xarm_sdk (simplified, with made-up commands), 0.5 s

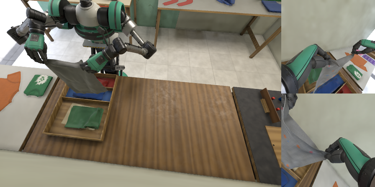R 473 -113 443, 34 -13 -93, 92 25 30, 0, tips 16 44 124, 23 52 126, 6 47 125, -13 47 122, -28 49 109. L 475 107 448, -12 -82 -56, -96 24 -14, 0, tips 13 -44 125, 21 -53 127, 9 -53 128, -12 -47 122, -27 -49 110. Base. Camera 890 456 962, -48 -5 -88, -11 99 1
right.set_servo_cartesian([473.0, -112.5, 443.4, 161.9, 11.7, 101.7])
right.set_gripper_position(0)
right.move_thumb(16.5, 43.5, 124.3)
right.move_index(23.1, 52.5, 126.2)
right.move_middle(5.6, 47.3, 125.4)
right.move_ring(-12.8, 47.3, 121.5)
right.move_little(-27.5, 48.7, 109.2)
left.set_servo_cartesian([475.3, 107.0, 447.6, -165.8, -54.9, -115.5])
left.set_gripper_position(0)
left.move_thumb(13.0, -43.6, 125.2)
left.move_index(21.3, -53.3, 126.5)
left.move_middle(8.8, -52.6, 127.8)
left.move_ring(-12.1, -46.8, 121.9)
left.move_little(-27.1, -49.5, 109.6)
base.move(0.0, 0.0, 0.0)

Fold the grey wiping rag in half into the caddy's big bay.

right.set_servo_cartesian([473.0, -110.6, 443.6, 161.9, 11.9, 101.7])
right.move_thumb(19.3, 75.0, 107.8)
right.move_index(18.8, 32.7, 117.0)
right.move_middle(4.9, 37.8, 120.2)
right.move_ring(-12.8, 47.2, 121.5)
right.move_little(-27.0, 49.3, 109.1)
left.set_servo_cartesian([475.3, 109.0, 447.5, -165.7, -55.0, -115.5])
left.move_thumb(19.1, -80.2, 107.2)
left.move_index(19.1, -31.6, 116.1)
left.move_middle(4.7, -37.9, 119.7)
left.move_ring(-12.1, -47.3, 121.9)
base.move(-0.1, -26.5, 0.0)
